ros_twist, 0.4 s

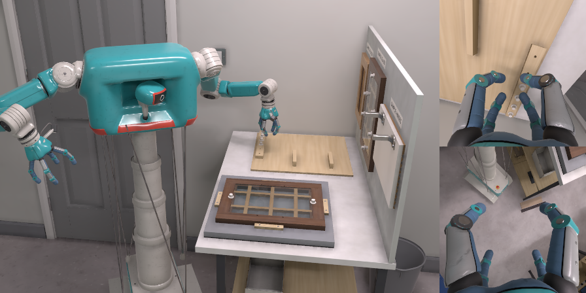R 392 -332 1068, -6 42 -91, 100 -3 -8, 112, tips 0 -63 123, 63 0 123, 0 62 123, -63 0 123. L -42 577 919, -4 9 -100, 58 -81 -9, 38, tips 0 25 123, 25 0 123, 0 -26 123, -25 0 123. Base. Camera 1846 -202 1769, -88 25 -41, 28 96 -1

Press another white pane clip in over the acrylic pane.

right_twist: {linear: {x: 0.000, y: 0.000, z: 0.000}, angular: {x: 0.00, y: 0.00, z: 0.00}}
right_gripper: {position: 0.112}
right_thumb: {thumb_x: 0.000, thumb_y: 0.000, thumb_z: 0.000}
right_index: {index_x: 0.000, index_y: 0.000, index_z: 0.000}
right_middle: {middle_x: 0.000, middle_y: 0.000, middle_z: 0.000}
right_ring: {ring_x: 0.000, ring_y: 0.000, ring_z: 0.000}
left_twist: {linear: {x: -0.155, y: -0.025, z: -0.077}, angular: {x: -0.21, y: -0.03, z: -0.02}}
left_gripper: {position: 0.038}
left_thumb: {thumb_x: 0.000, thumb_y: 0.000, thumb_z: 0.000}
left_index: {index_x: 0.000, index_y: 0.000, index_z: 0.000}
left_middle: {middle_x: 0.000, middle_y: 0.000, middle_z: 0.000}
left_ring: {ring_x: 0.000, ring_y: 0.000, ring_z: 0.000}
cmd_vel: {linear: {x: 0.000, y: 0.000}, angular: {z: 0.000}}
